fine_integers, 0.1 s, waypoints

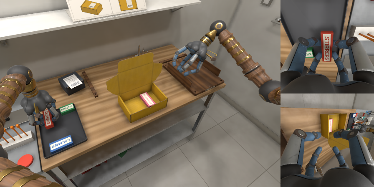R 701 -280 1043, 0 71 -70, 71 50 50, 64, tips 0 -42 179, 42 0 179, 0 42 179, -42 0 178. L 828 469 902, 0 0 -100, -71 70 0, 51, tips 0 35 178, 36 -1 178, 2 -36 178, -32 2 178. Base. Camera 164 308 1607, 60 -36 -72, -49 -87 3
70100,-28018,104342,-10182,-24533,-10214,6400,0,-4156,17855,4182,-7,17864,46,4204,17871,-4209,11,17842,82780,46948,90154,-12148,28967,-19,5082,0,3465,17782,3593,-112,17769,163,-3577,17752,-3199,200,17783,0,0,0

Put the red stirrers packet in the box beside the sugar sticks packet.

70058,-28096,104379,-10219,-24649,-10056,6354,0,-4221,17846,4190,-7,17859,39,4217,17868,-4222,17,17840,82779,46984,92852,-12260,28898,-79,3679,0,2800,17518,2499,88,17336,-52,-2431,17279,-2093,-184,17282,-47,-14,0
